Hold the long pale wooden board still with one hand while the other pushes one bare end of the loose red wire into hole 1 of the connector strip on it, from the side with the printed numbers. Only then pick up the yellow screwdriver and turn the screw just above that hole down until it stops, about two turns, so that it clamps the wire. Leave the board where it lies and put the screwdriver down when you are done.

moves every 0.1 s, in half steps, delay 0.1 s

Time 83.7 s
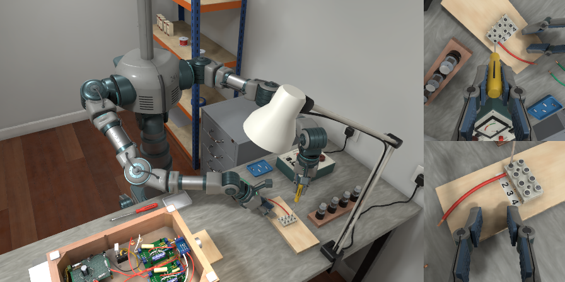C538 R562738448574567503505500400032e442698456 L583705445500600499412500548016e559655521

hold
L497510503500504500500
hold
hold
L498496501
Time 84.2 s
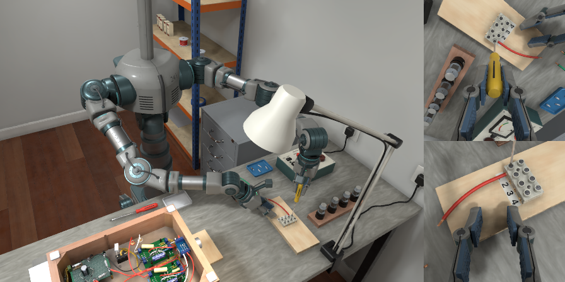C538 R562738448574567503505500400032e442698456 L583705445500600499414500551016e559655522

R494504502 L498480501
R494488502 L493460498498502501500
R490464503 L484448495494496500500
R474436512 L465468482484486503500
R451426526501500502500 L446494469473480506500
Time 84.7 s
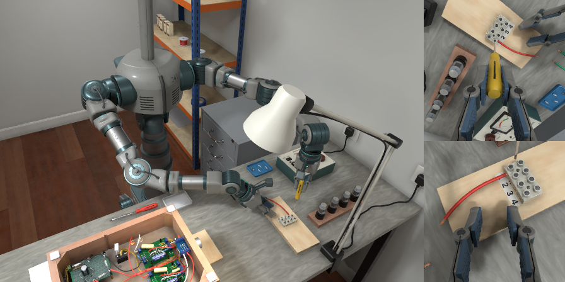C538 R561733449573568503504500400032e440696453 L582698443500600496413502550015e560652523

R435440546501498504500 L441512466469476508500e522540531
R426456565500498506500 L442516468467474508500
R421468577500498508500 L446520473466474506500
R422468579500498508500 L451522478466474504500
R422468579 L451530478464476507500
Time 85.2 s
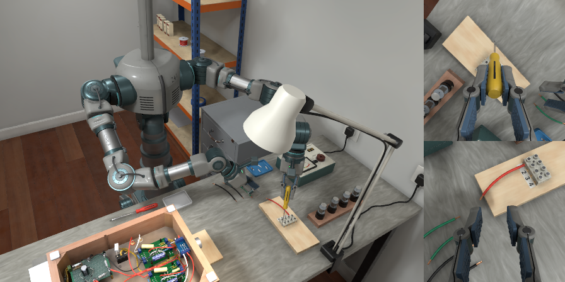C538 R543720463570571503505500400032e427697446 L568702435499594467404508528015e567661533

R422468579502498506500 L451536478463478509500
R421468577500498508500 L451540478463478509500
R423468576500498508500 L451540478464480511500
R425470574500498508500 L455540476466484511500
R426472571500498508500 L457538478469486510500
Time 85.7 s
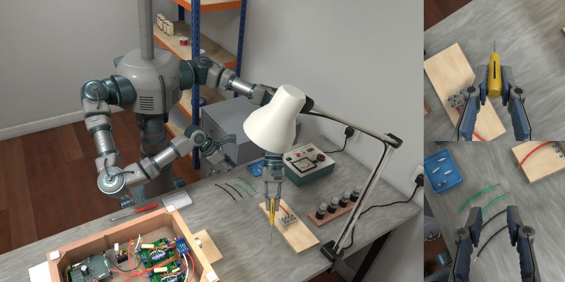C538 R523712483567575503506500400032e422698444 L555713428501579438400505505015e569675541

R441476558 L466530483475490508500
R457482543502498506500 L476520489483492507500
R476490524 L486508494490496503500
R492496509501500502500
L498498501500500500500
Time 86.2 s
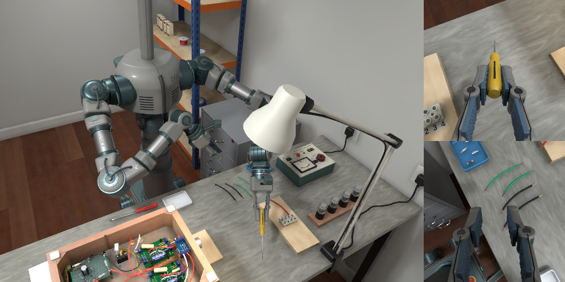C538 R512707494563577504506500400032e423698444 L549719425502567426400500498015e567682542

L499498503
L498500501
R496496501 L498514501
L500530500498498501500
L500538508
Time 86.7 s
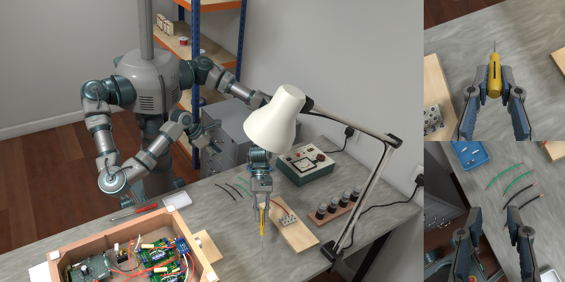C538 R512707494563577504506500400032e423698444 L549721425502568426400500497015e567684542

L497538518500498500500
L498540526
L498544526
L497546524
L496546520e498516513
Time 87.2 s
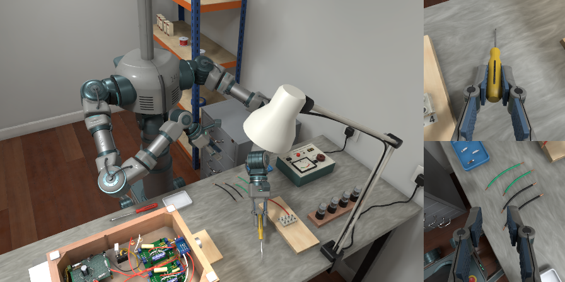C538 R512707494563577504506500400032e423698444 L549733430502567426400500496015e566690548

L497542518
L500534513
L499522509
L499506503502498499500
L498498501
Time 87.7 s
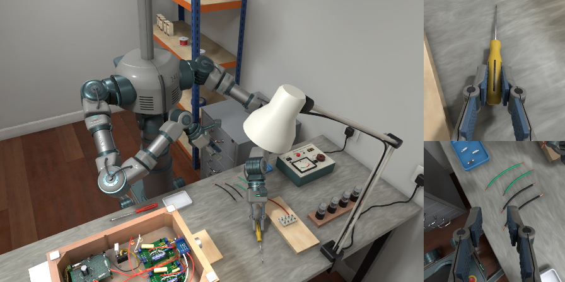C538 R512707494563577504506500400032e423698444 L549742433502567425400500496015e566693550

hold
L496498501502500499523
R498498501
hold
L498494501
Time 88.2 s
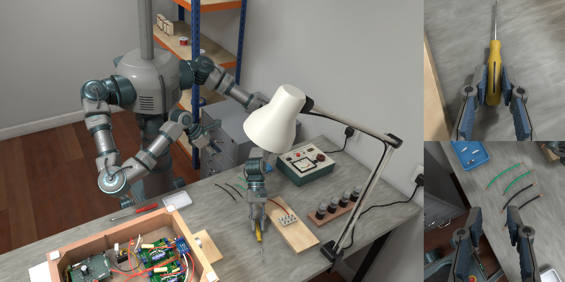C538 R512707494563577504506500400032e423698444 L549742433503567426400500496035e566693550

hold
hold
L498494501
L497482503
L496466508
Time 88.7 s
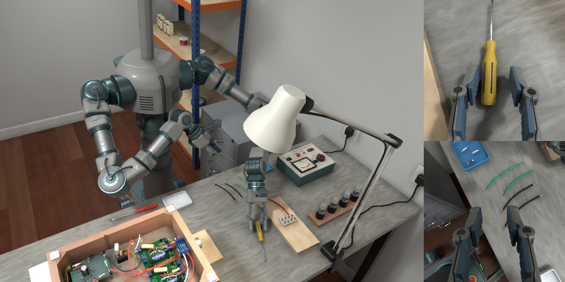C538 R512707494563577504506500400032e423698444 L549742433503567426400500496038e566692550

L497446511
L498432513
L496422514e519460507
L496416514
L496416514
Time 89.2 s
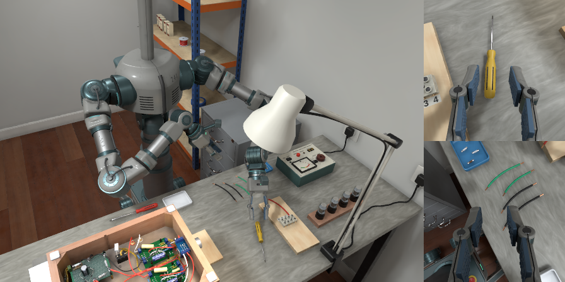C538 R512707494563577504506500400032e423698444 L549726436503567426400500496038e570684553

L496422514
L497438509500502500500
L498456507
L497476503
hold
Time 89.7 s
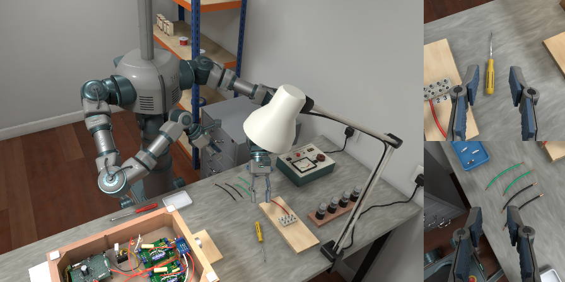C538 R512707494563577504506500400032e423698444 L549710438503567426400500496038e573678554

hold
hold
hold
hold
hold
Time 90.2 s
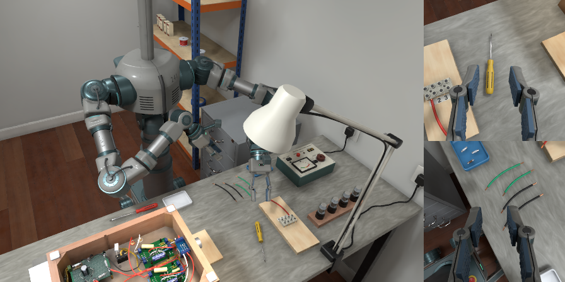C538 R512707494563577504506500400032e423698444 L549710438503567426400500496038e573678554

hold
hold
hold
hold
hold
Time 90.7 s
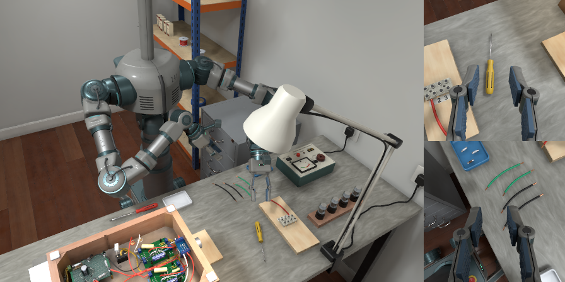C538 R512707494563577504506500400032e423698444 L549710438503567426400500496038e573678554

hold
hold
hold
hold
hold
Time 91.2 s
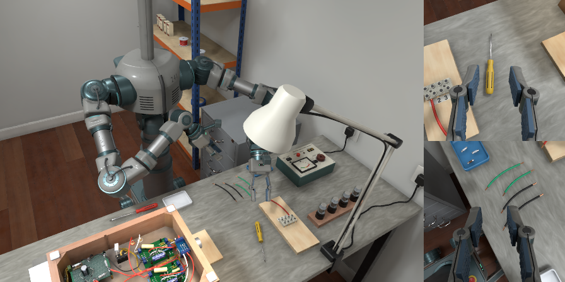C538 R512707494563577504506500400032e423698444 L549710438503567426400500496038e573678554

hold
